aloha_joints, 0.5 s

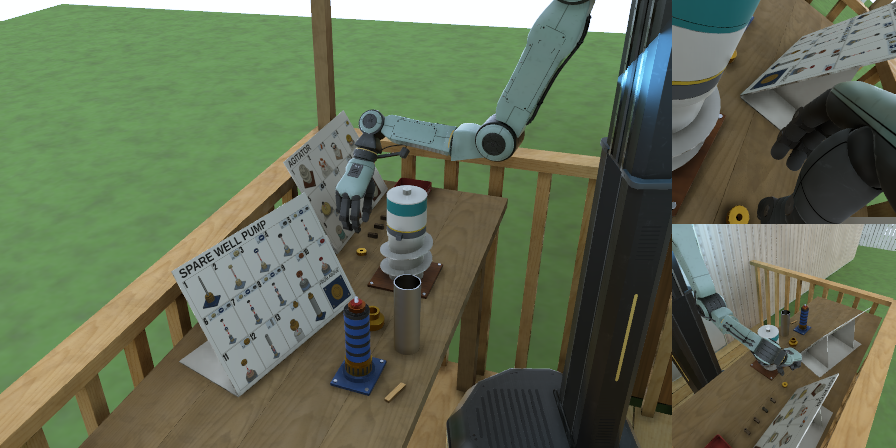R joints 26 14 79 37 -91 -86, 551 -87 119, 0 1 -100, 48 88 1, 40, tips 20 26 149, 31 86 150, 8 85 150, -13 49 80. Torso joints 840. Base. Camera 474 1443 994, 8 -86 -50, -100 -7 -4
[0.448, 0.240, 1.379, 0.653, -1.582, -1.498, 0.35, 0.020, 0.026, 0.149, 0.031, 0.086, 0.150, 0.008, 0.085, 0.150, -0.013, 0.049, 0.080, 0.840, 0.000, 0.000, 0.000]

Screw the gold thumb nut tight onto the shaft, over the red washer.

[0.479, 0.298, 1.098, 0.655, -1.439, -1.690, 0.35, 0.020, 0.027, 0.149, 0.031, 0.086, 0.150, 0.009, 0.086, 0.150, -0.013, 0.049, 0.080, 0.840, 0.000, 0.000, 0.000]
